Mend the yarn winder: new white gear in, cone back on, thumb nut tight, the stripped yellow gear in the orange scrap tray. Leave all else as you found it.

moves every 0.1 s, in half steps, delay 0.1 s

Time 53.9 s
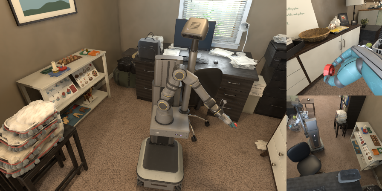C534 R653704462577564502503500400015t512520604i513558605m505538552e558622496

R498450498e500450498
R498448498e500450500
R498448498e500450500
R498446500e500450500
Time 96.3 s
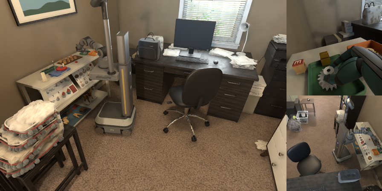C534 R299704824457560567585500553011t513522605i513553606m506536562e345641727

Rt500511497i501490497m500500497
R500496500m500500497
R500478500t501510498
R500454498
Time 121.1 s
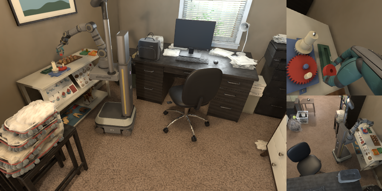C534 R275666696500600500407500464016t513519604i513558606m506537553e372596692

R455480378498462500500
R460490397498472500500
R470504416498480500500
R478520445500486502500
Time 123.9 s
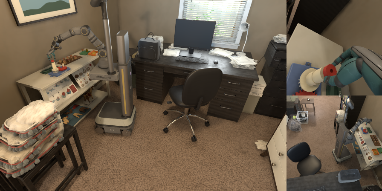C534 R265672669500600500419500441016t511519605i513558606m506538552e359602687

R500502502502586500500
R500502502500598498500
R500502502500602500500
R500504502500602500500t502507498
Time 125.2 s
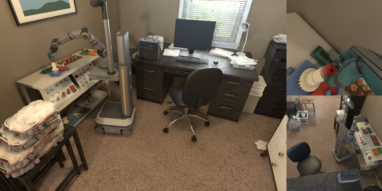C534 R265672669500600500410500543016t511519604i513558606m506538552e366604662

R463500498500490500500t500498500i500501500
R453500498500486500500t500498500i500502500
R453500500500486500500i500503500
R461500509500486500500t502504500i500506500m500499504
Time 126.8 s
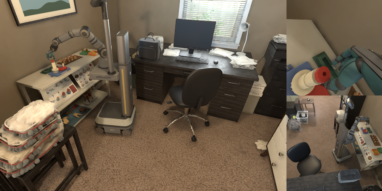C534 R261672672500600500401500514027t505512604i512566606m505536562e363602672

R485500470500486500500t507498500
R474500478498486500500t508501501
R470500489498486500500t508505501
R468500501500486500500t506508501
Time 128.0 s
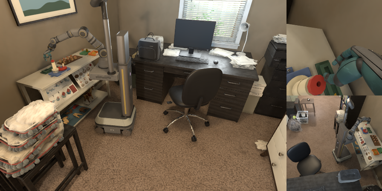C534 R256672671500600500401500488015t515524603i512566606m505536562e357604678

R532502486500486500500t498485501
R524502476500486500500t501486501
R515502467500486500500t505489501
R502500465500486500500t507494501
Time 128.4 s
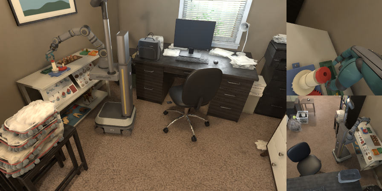C534 R261672670500600500402500479027t504511604i512566606m505536562e361601680

R490500467500486500500t509498501
R480500477500486498500t508502500
R473500486498486500500t507506500
R469500499498486500500t504509500
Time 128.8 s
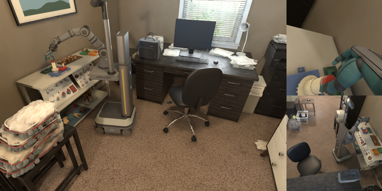C534 R261672664500600500405500470037t512502604i512566606m505536562e359602680

R471500509498486500500t501510500
R475498522500486500500t498511500
R485500531500486500500t494510500
R496500537500486502500t493506500
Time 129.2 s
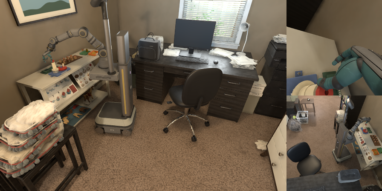C534 R256672663500600499407500462029t522510604i512566606m505536562e355606682

R510502535500486500500t491500501
R523502529502484500500t489495501
R530504519502486500500t489489501
R526504512500490500500t492484501
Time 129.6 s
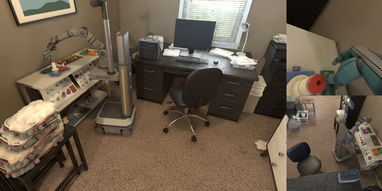C534 R256672668500600500411500455013t515526603i512566606m505536562e354606685

Rt498482501
Rt502485501
Rt505490501
Rt506494501
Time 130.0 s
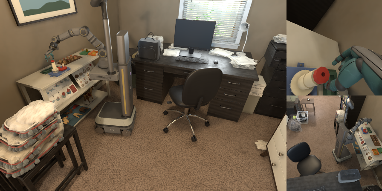C534 R259672669500600500413500451029t506510604i512566606m505536562e356604687

R502498502t504503500
R510500498t503506500
R519500491t502507500
R521500480t502506500
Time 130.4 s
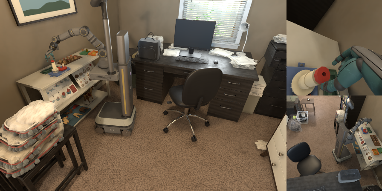C534 R260672669500600500413500451032t511507604i512566606m505536562e357604687

R516500473t504505500
R505500469t505506500
R493500469t505507500
R481500473t505508500
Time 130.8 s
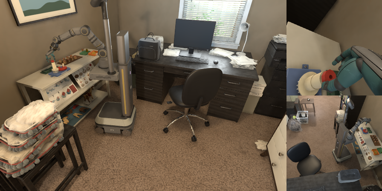C534 R263673665500600500413500451031t511507604i512566606m505536562e359602686

R473500482t503509500
R469500495t500509500
R469500507
R472500517t497505499
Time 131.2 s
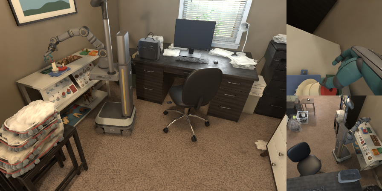C534 R259673661500600500413500451026t517512605i512566606m505536562e356605684

R478500528t495502499
R490500534t494499500
R500500536t493496500
R514500532t493493501
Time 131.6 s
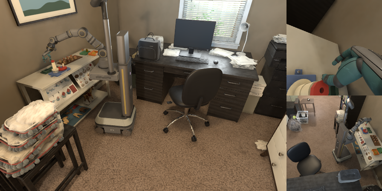C534 R255673664500600500413500451018t516521604i512566606m505536562e353607685

R525502526t495490501
R531502515t497487501
R533502503t501486501
R531500489t503487501
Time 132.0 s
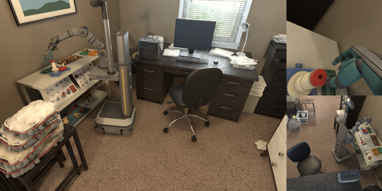C534 R258673669500600500413500451020t507518604i512566606m505536562e355605687

R525500480t506491501
R516500473t507495500
R505500471t507500500
R492500475t503504500
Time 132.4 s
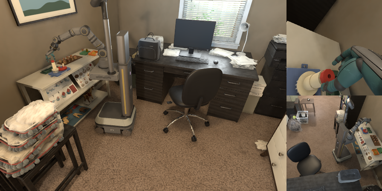C534 R262673666500600500413500451034t511505605i512566606m505536562e358603686

R482500479t501506500
R475500486t499507500
R470500491t498509500
R471498487t497510500
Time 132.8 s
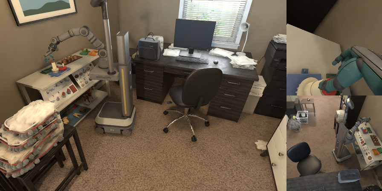C534 R261673662500600500413500451033t515505604i512566606m505536562e357604684

R480498479t495510500
R509498482
R540500495t498502500
R556498517t500498500
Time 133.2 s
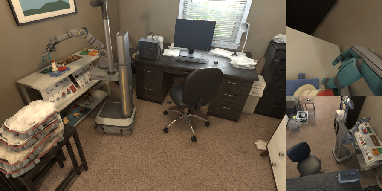C534 R257673658500600500413500451023t512515605i512566606m505536562e354606683

R551498538t501497500
R528498556t501498500
R508500561
R496500545
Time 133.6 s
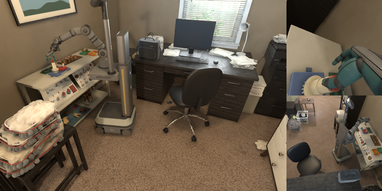C534 R266673663500600500413499451025t512513605i512566606m505536562e361601686

hold
hold
hold
R500500502500514500500t500503500i500496500
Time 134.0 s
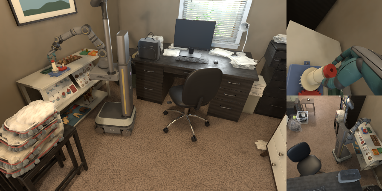C534 R265673669500600500413500451025t512513605i512566606m505536562e361601687

R500500502500524500500t500509500i500490500
R500500500500522500500t500512500i500487500
Rt500502499i500496499
Rt501505498i502492497m500500499
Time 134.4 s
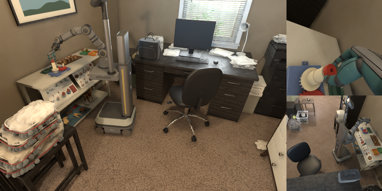C534 R265673669500600500408500460015t512521605i512560606m506536562e362600686

Rt502512496i503485495m500500497
Rt502517495i503480494
Rm500500497
Rt501517495i502479493m500500497
Rt502517495
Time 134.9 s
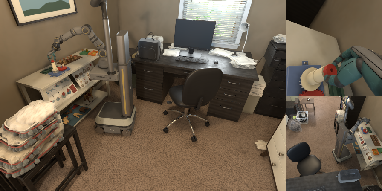C534 R265673669500600500408500461013t513522604i513558605m506537559e362600686

Ri503480494m500500497
R503498504500504500500
R503498504500516500500
R502498502500530500500m500500498
R502500502500540500500
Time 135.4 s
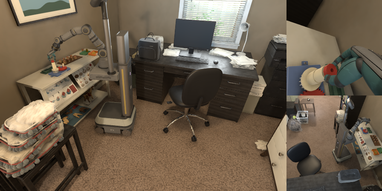C534 R265673669500600500406500466013t512522604i513559605m506537555e363600685

R500500502500544500500
R501498504500546500500m500501499
R501498504500546500500
R503498504500546500500
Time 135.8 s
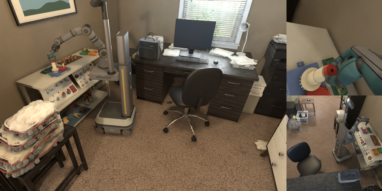C534 R265673669500600499400500491013t510522604i514559605m506537553e365599680

R503500504500546500500t507517495e508508450
R501500504500546500500
R501498504502546500500
R503498506502548498500
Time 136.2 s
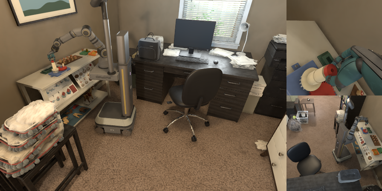C534 R265673668500600499402500518013t509522603i514559605m506538553e366600672

R503498506502546500500
R503498506500538500500t510517495m500500499
R503498506500526500500
R503498506500520500500
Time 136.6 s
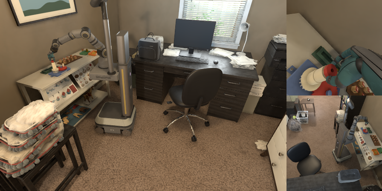C534 R265673668500600500409500541013t508522603i515559605m506538553e366603665

R503498506500518500500t513518495
R500498502500500500500
hold
Rt516518494
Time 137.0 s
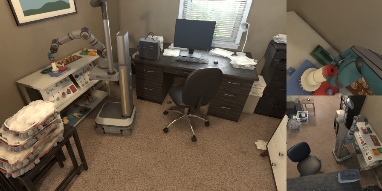C534 R265673668499600500411499545013t507522603i516558605m506538552e365604663

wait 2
Rt513518495
Rt507509499i499491498
Rt500499500i500501500
hold
R503496504t501498500i500501500
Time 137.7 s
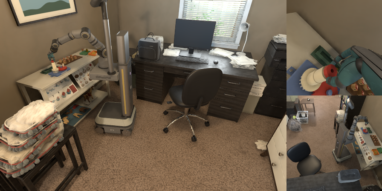C534 R265673668499600499410500544015t506521604i516559606m506538552e365604664

R503492504t501498500i500501500
R500486502t501497500i500502500
R500476502t503490500i499509499m500499504
R500466502t504486501i498516499m500498506
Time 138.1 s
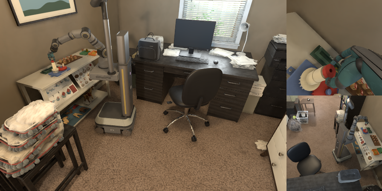C534 R265671668499600500410500544019t507518604i516563606m506537552e366603664

R509444503t504487501i498513500m500499507
R519424505i498506500m500500505
R540418507m500501504
R559428510t501498500i499499500
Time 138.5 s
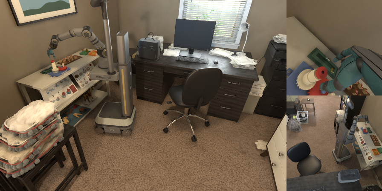C534 R267661669499600500410499544040t512504605i514576605m506536560e368601666

R567448511500500498500
R565464511
R553476511
R540484507
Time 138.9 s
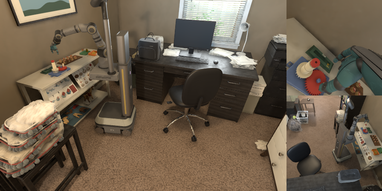C534 R279652670500600499410500544041t512503605i513576605m506537562e379595674

R523490506
hold
hold
hold
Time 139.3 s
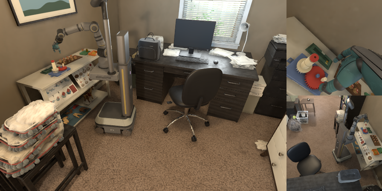C534 R283650671500600499410500544041t512503605i513576605m506537562e383593679

hold
hold
hold
hold
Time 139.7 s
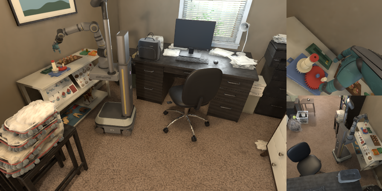C534 R283650671500600499410500544041t512503605i513576605m506537562e383593679

hold
hold
hold
hold
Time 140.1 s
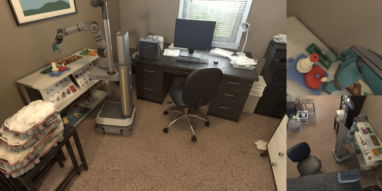C534 R283650671500600499410500544041t512503605i513576605m506537562e383593679

done
